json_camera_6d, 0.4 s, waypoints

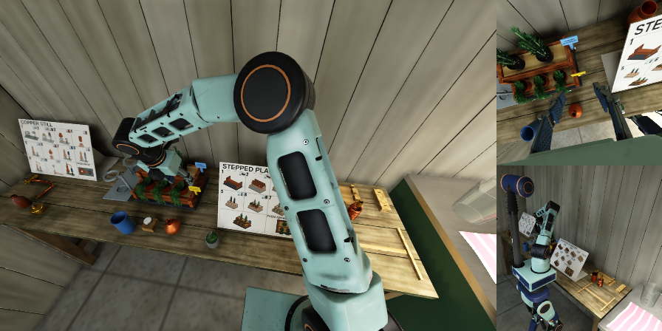R -254 54 667, 5 43 90, 99 11 -11, 66. Base. Camera 760, 0 -71 -71
{"arm": {"position": [-0.254, 0.054, 0.667], "rotation": [0.146, -0.896, 0.419, 0.988, 0.111, -0.106], "gripper": 0.066}, "base": [0.000, 0.000, 0.000]}

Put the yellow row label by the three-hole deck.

{"arm": {"position": [-0.254, 0.051, 0.653], "rotation": [0.143, -0.899, 0.415, 0.988, 0.104, -0.115], "gripper": 0.066}, "base": [0.000, 0.000, 0.000]}
